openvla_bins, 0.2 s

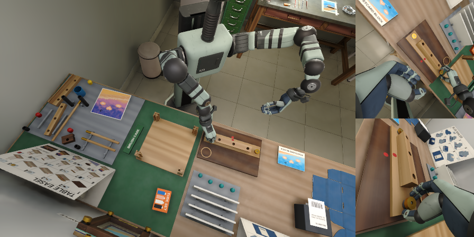R 177 101 970, -3 42 91, 47 81 -35, 33, tips 12 17 104, 20 62 105, 5 62 105, -8 34 55. L 424 -49 829, -97 11 21, -23 -67 -70, 20, tips 12 -23 105, 18 -55 105, 3 -55 105, -10 -56 102. Base. Camera 962, 3 -42 -91

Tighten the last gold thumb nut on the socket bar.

128 128 128 129 104 76 60 128 133 128 128 124 128 128 126 128 128 128 128 128 128 128 128 128 128 61 128 128 128 128 128 128 128 128 128 128 128 128 128 128 128
